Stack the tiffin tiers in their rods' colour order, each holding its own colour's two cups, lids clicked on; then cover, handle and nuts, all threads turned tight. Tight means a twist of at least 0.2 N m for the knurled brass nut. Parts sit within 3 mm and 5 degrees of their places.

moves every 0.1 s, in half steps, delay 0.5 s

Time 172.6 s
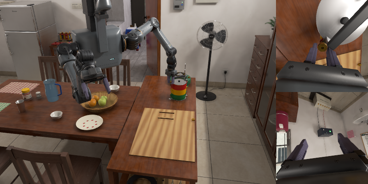C528 R451636496536562430589500546094e408678578 L565746754500600500583500444031e523615766

L497500508500614500500e525472479
L498500509500616500500e526474477
L500500510500616500500e531480474
L501500508500610500500e532482472
L502500507500596500510
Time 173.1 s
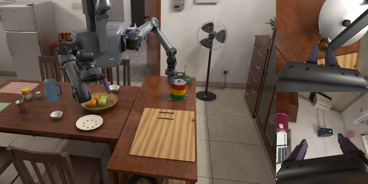C528 R451636496536562430589500546094e408678578 L565746754500600500577500436023e524614766

L502500504500552500508
L501500498500504500500
L499500494500452500500e483508515
L499500492500414500500
L499500492500394500500e472518526
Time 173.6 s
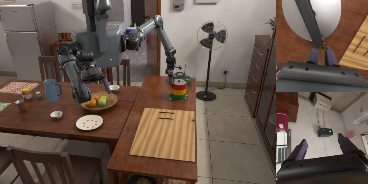C528 R451636496535562430589500546094e408678578 L564746757500600500480500402023e532607759

L502500491500386500500
L503500492500384500500e468526528
L505500494500384500500e465530528
L505500494499390502500e473528522
L507500495499404502500e479528517
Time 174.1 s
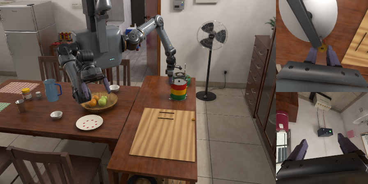C528 R451636496536562430589500546094e408678577 L564746756500600500491500400031e531608759

L504500498500442500500
L501500498500480500500
L500500500
hold
L500500500500502500469
